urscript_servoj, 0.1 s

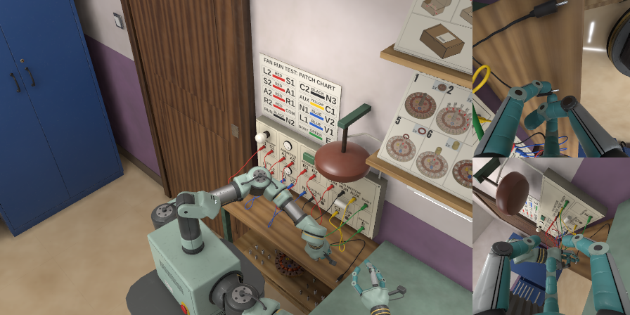R joints 88 71 -124 96 -118 -62 47, 522 -283 215, 53 84 14, 7 12 -99, 41, tips 0 -28 147, 25 15 146, -25 14 146. L joints 93 -4 -115 83 -129 88 -87, 534 -51 46, 31 15 -94, -83 -43 -34, 19, tips 0 -28 101, 10 -3 146, -13 -5 146. Torso joints 350. Base. Camera -363 -879 1551, 43 65 -63, 80 -59 -7
servoj([1.5297, 1.2388, -2.1686, 1.6806, -2.0654, -1.0752, 0.8277]) # right
rq_move(182) # right
set_thumb([0.000, -0.028, 0.147]) # right
set_index([0.025, 0.015, 0.146]) # right
set_middle([-0.025, 0.014, 0.146]) # right
servoj([1.6269, -0.0634, -2.0062, 1.4507, -2.2450, 1.5292, -1.5143]) # left
rq_move(220) # left
set_thumb([0.000, -0.028, 0.101]) # left
set_index([0.010, -0.003, 0.146]) # left
set_middle([-0.013, -0.005, 0.146]) # left
set_torso([0.350])
set_base([0.000, 0.000, 0.0000])

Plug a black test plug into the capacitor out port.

servoj([1.5291, 1.2390, -2.1686, 1.6803, -2.0653, -1.0762, 0.8277]) # right
rq_move(181) # right
set_index([0.025, 0.015, 0.147]) # right
set_middle([-0.025, 0.014, 0.147]) # right
servoj([1.6337, 0.0599, -1.9295, 1.5043, -2.2008, 1.6234, -1.2476]) # left
rq_move(247) # left
set_index([0.004, -0.003, 0.143]) # left
set_middle([-0.006, -0.005, 0.143]) # left
set_base([0.000, 0.000, -0.0006])
